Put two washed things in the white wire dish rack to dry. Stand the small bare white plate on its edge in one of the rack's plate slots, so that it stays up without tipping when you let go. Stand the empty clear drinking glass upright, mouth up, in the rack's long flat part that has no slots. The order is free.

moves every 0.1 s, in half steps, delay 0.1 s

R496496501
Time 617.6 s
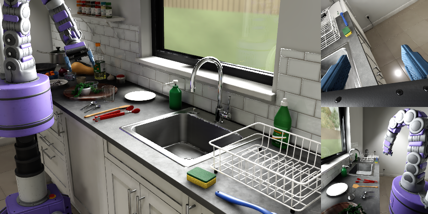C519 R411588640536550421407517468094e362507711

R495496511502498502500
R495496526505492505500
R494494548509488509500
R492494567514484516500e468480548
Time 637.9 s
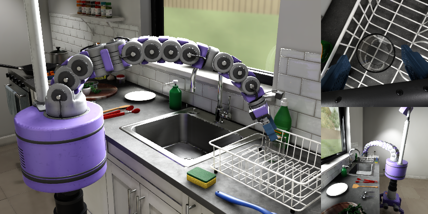C519 R607642572547587487473500404094e524562583

R473438527
R477458521
R484468514
R489482507
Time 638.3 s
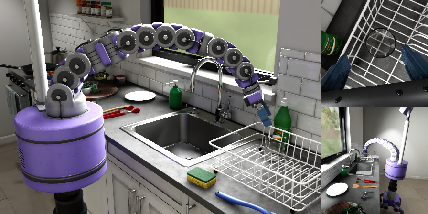C519 R602630576547587487474500404094e519549586

hold
hold
R480498512502504498500
R461498525504508497497
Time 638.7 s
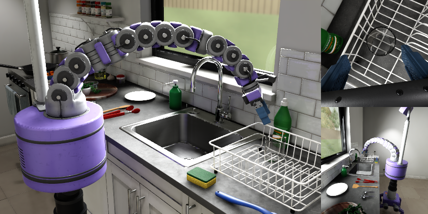C519 R601629578547587487472501404094e517546587

R439498541504510497500
R423500551504514497494
R414500560504518497500
R408502561506520497500
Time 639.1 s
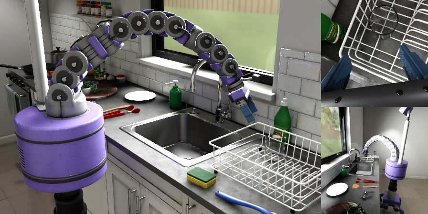C519 R588630586548586486464504407088e510539594

R406500563507518495500
R404504563506518497496
R406504563506520497500
R405506565506520497497
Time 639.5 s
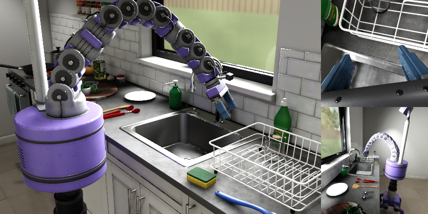C519 R567631600549585482451510413084e497533610

R405502565506518497500
R405504567506518497500
R409504569508518497500
R412506574508514497495
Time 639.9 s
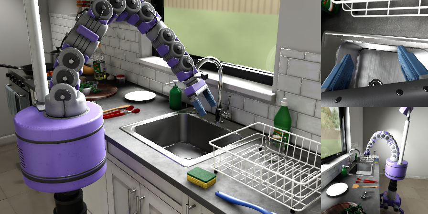C519 R547632613550584479440517422081e480532630

R412508576508512497500
R414506578510512497500
R416508580510512497500
R421508583512508497494
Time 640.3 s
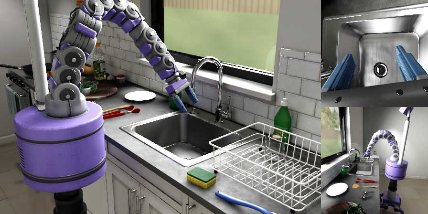C519 R529634629551583480433524429076e462533646

R423510587512506497500
R423510587512506497497
R425512589514504498500
R428512592514500498497
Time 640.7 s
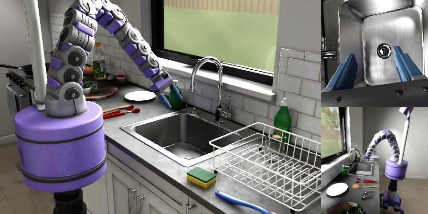C519 R513636648554583485431533435067e444535658

R432510594515500496500
R434510597517498496497e419526536
R438510597517496496500e426526531
R442510598517496496496e432528528
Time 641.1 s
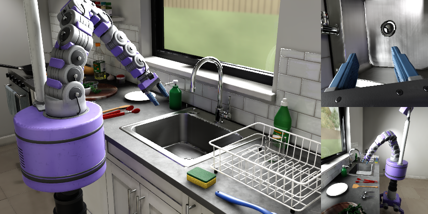C519 R498638669557582494433543439061e426540667

R444512598517494496500
R444512598517492496497
R443510600519492494500
R444510598519494494497
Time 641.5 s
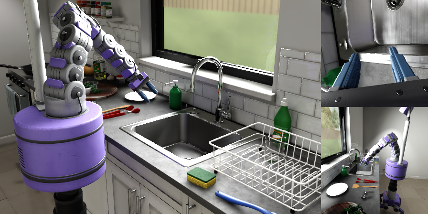C519 R486641691561579506437553442054e410547672

R444510598519494494500
R444510598519492496496
R446510596517492496500
R446508598517492494497
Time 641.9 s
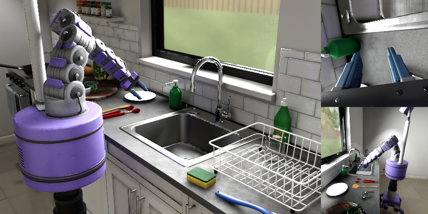C519 R474644713564575519443563447047e399556674

R445508600519492494500
R446508598519494494500
R445504600519492494500
R446506598519492494500
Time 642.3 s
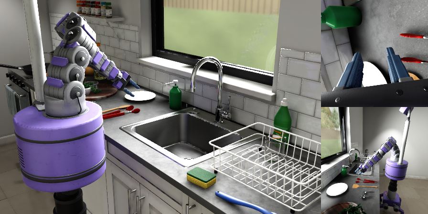C519 R462647735566568531448571453044e397560679

R446506598519492494500e520536537
R448506598519492494490e521540545
R447506600519494494500e516548548
R454512597519494494500e516560552
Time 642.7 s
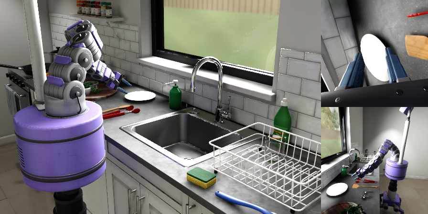C519 R450649757567561543454579460035e400567687

R470532581515492494500e514570550
R486548563513492496500e515576542
R495552542510494497500e518576530
R501538524506496497500
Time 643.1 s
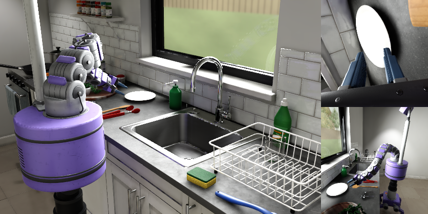C519 R444659774567554551458584466034e402580697

R503514508
R504504499
R502496496
hold
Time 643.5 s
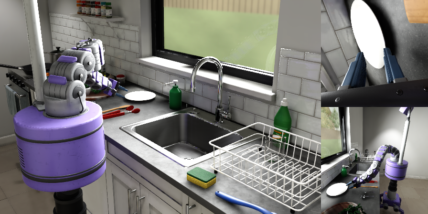C519 R444663777567553553459585467034e404588699

hold
hold
R500496496
R501496494
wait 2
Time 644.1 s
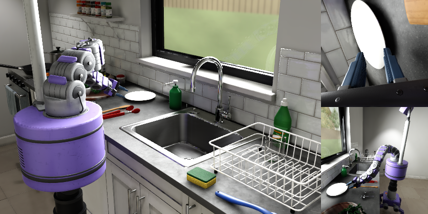C519 R444662776567552553459585467034e405588699

hold
R500498498
R502502498
R504506499
R504506499502498502500
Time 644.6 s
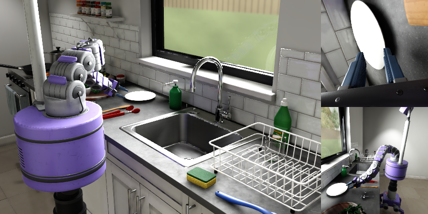C519 R445663776567552553459585467034e405588699

R504504499
R506504499500500500500
R504506500
R502506500
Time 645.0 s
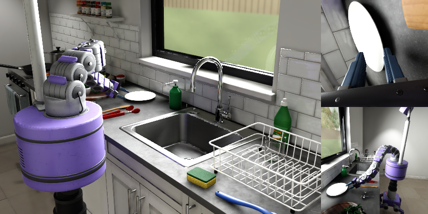C519 R446665777566553553459585467034e407590699

R502506498
R502506498
R502506498
R502506498
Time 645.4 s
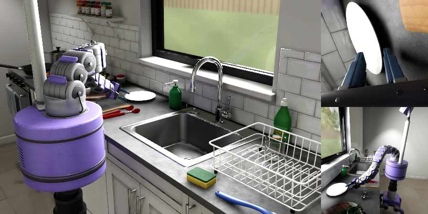C519 R447667777566553553459585467034e408593699

R500506498
R498506498
R498506498
R500506498
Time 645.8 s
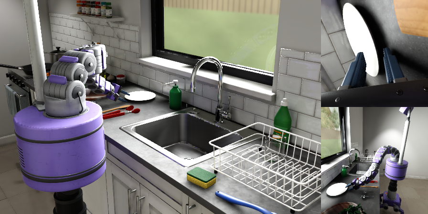C519 R447670777566553553459585467034e409595699

R500506498
R500496498
hold
hold
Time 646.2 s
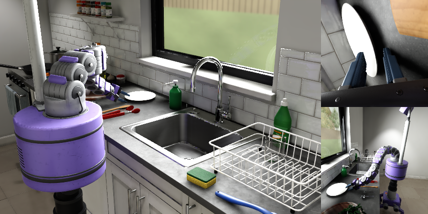C519 R447671777566553553459585467034e409596700

hold
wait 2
R508496503
R515494510
R518494514
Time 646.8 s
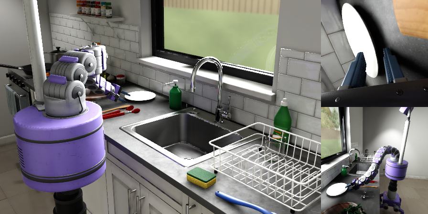C519 R448670778566553553459585467034e409596700

R517496512
R519496508
R519496506
R510496503
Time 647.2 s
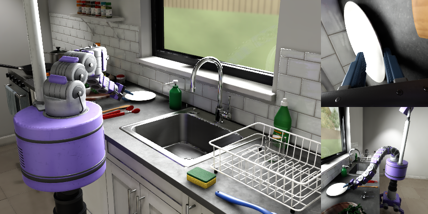C519 R452670781566553553459585467034e412597701

hold
hold
R498496498502500500466
hold
hold
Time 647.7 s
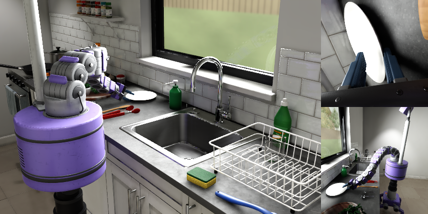C519 R453670782566553553458585467032e413598702

hold
hold
hold
hold
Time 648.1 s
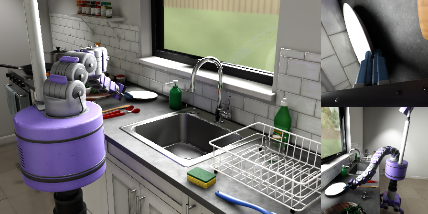C519 R453670782566553554458585468004e413598702

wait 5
R498494498
hold
hold
hold
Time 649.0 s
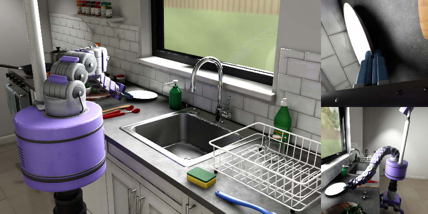C519 R453670782566553553458585467004e413598702

R499482496
R497470496500498502500
R493458489496500503500
R488452482493500507500
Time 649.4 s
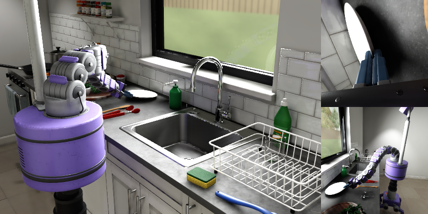C519 R453667782565555553457583466004e413594702

R481444475488500515500
R482432468484502518500
R474428463481502520500
R475428461481500522500
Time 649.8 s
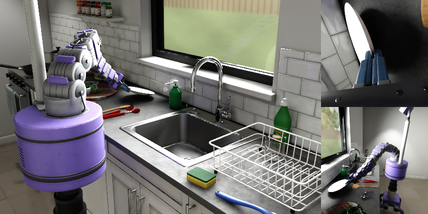C519 R449655776557569545446573457004e409574702

R475426459481500522500
R482426449479500520500
R492436431478498517500
R508444416480496514500
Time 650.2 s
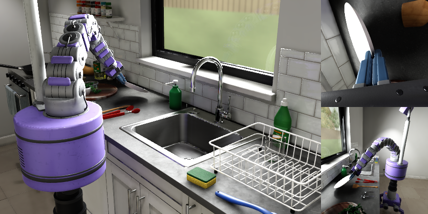C519 R444641766543584533435554447004e409551699

R526460402483492508500
R539474394484490502500
R545482393484490498500
R547486393484492496500
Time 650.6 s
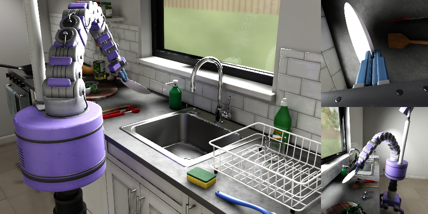C519 R450634745536590524436542436004e417535689

R547484393486492496500
R548484391486490496500
R549482393486490496500e545470449
R548486389484490498500
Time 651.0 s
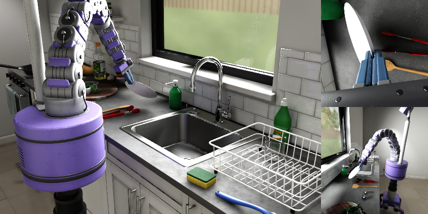C519 R460631722535592517441536427004e424526677

R548484391484490498500
R548484389484490496500
R548484391484490496500
R548484391484490496500
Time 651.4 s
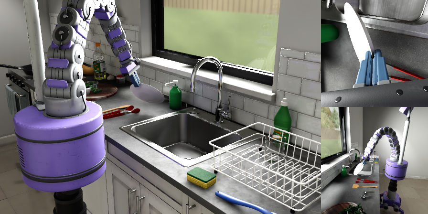C519 R470629699535593510448528419004e434520664

R549484393486490496500
R548484391486490498500
R548482391486492498500
R548484391484490496500
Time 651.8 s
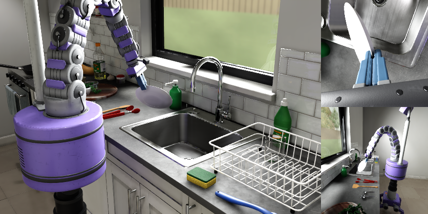C519 R480626676535594503454519413004e442515650

R548484389484490496500
R550482391484490496500
R551482393484488496500
R551480393484486498500
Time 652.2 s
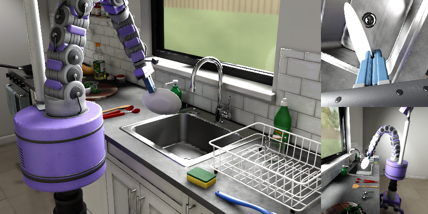C519 R490623653536593495462510408004e449512635

R553474394482484498500
R557470398482482496500
R562464403481480494500
R566460407478476495500e525490425
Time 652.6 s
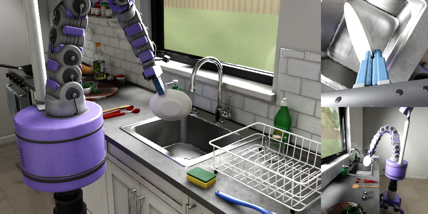C519 R502619631538592488474498403004e456509619

R567456414478472495500e526492423
R566454419478470495500
R563452431478468495500
R562450441478468495500
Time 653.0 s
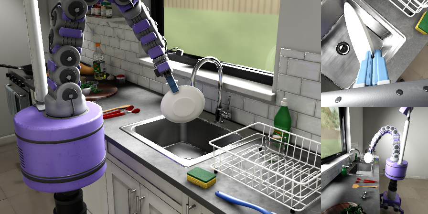C519 R516610614543589482495483402004e461507602

R561448449479468493500
R560448455481466494500
R557448459480466496500
R557450459480468496500
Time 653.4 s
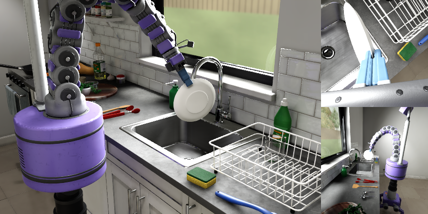C519 R529600604549585481519468407004e463505592

R555452462481470494500
R547456465482472496500
R533464474486478496500
R525472481490486497500
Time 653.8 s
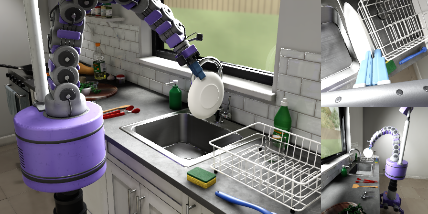C519 R541591596555581481538456419004e464504584

R511482489
R502490498498498498500
hold
R496496501500500498500
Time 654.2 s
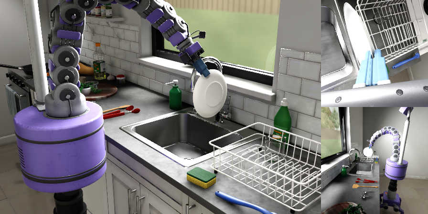C519 R544589594557580481541452422004e465504582

hold
hold
B501494500
B502484500
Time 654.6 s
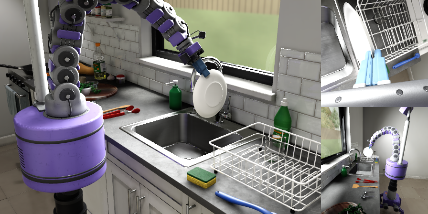C519 R544589594557580481541452422004e465504582

R501496494 B504473500
R506498485502500498500 B505463500
B506454501
B508446501
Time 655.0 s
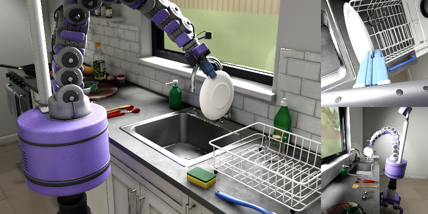C519 R551589585557580481541452422004e472505572

B509441500
B509438500
B509436500
B509436501
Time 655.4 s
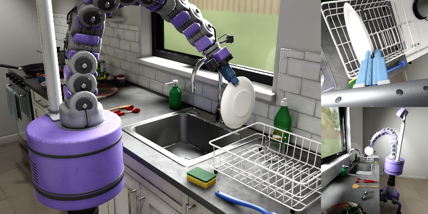C519 R570589559557580481541453422004e491504546

B509438501
B508442500
B507447500
B507454500
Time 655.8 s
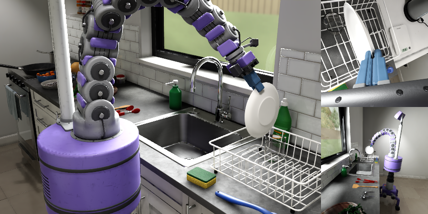C519 R585589540557580482541453422004e503504531

B506463500
B504472500
B502483500
hold
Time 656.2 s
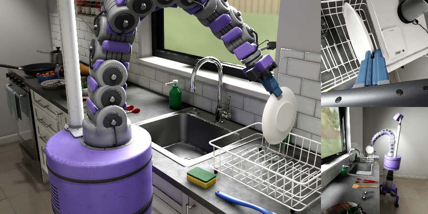C519 R594589528557580482541453422004e513504518

hold
hold
hold
hold
